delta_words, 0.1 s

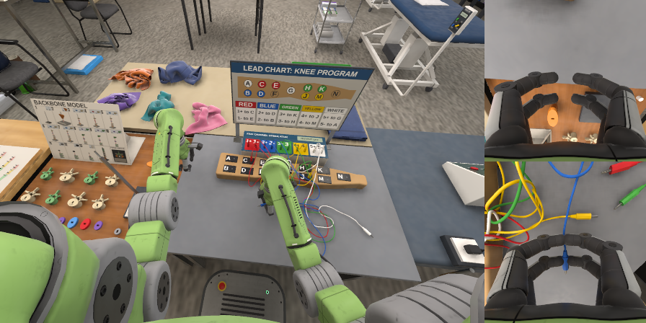R 110 737 309, 4 100 1, 29 0 -96, 0, tips 18 -6 130, 18 5 130, -18 10 129, -18 -10 129. L -241 698 476, 1 100 0, -5 0 -100, 19, tips 18 17 130, 18 -18 131, -18 -18 131, -18 18 131. Base. Camera 1543, 0 82 58, 100 0 0

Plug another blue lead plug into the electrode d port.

R left 21 up 21 away 19 tipaway 3 ccw 1 tipright 6t500518486i500473478m500475481r500525482 L right 0t500500500i500500500m500500500r500500500 B500500500
